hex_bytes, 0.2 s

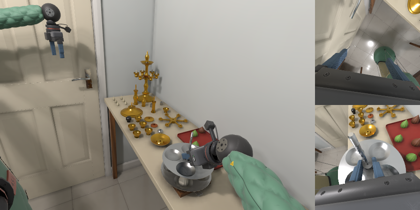R 142 412 497, -36 64 67, 88 0 47, 26. L -557 163 998, 0 100 0, 73 0 -68, 110. Base. Camera 521, 3 40 91, 100 -6 0

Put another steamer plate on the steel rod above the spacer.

800800800800800800945800800800800800800000800800800
